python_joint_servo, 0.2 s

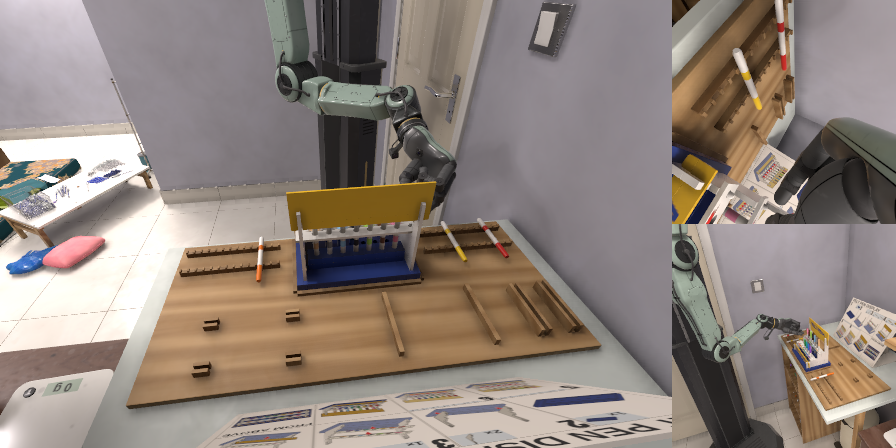R joints -110 0 96 -56 -50 -22, 71 552 136, 83 43 -36, -51 85 -14, 3, tips 19 41 149, 21 73 151, 8 52 89, -13 48 80. Torso joints 788. Base. Camera 453 913 489, -39 -68 -62, -86 51 -1
arm.servo_j([-1.928, -0.008, 1.682, -0.969, -0.879, -0.380])
arm.gripper.move(0.003)
arm.move_thumb(0.019, 0.041, 0.149)
arm.move_index(0.021, 0.073, 0.151)
arm.move_middle(0.008, 0.052, 0.089)
arm.move_ring(-0.013, 0.048, 0.080)
torso.move(0.788)
base.move(0.000, 0.000, 0.000)

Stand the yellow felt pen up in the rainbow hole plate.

arm.servo_j([-1.879, 0.032, 1.710, -0.689, -0.889, -0.562])
arm.move_thumb(0.019, 0.040, 0.148)
